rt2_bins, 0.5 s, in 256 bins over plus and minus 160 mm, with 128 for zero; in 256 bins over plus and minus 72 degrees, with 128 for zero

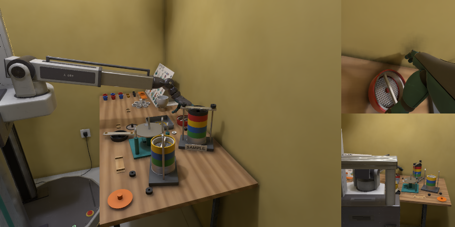R 854 -240 839, 0 -1 -100, 73 -69 0, 93, tips 15 -36 107, 21 130 100, 4 132 104, -13 131 100, -31 122 80. Base. Camera 204 -1240 1376, 43 80 -40, 88 -48 0

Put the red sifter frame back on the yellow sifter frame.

0 128 128 119 128 128 128 0 127 139 133 128 114 138 128 114 139 128 114 138 128 118 137 128 128 128
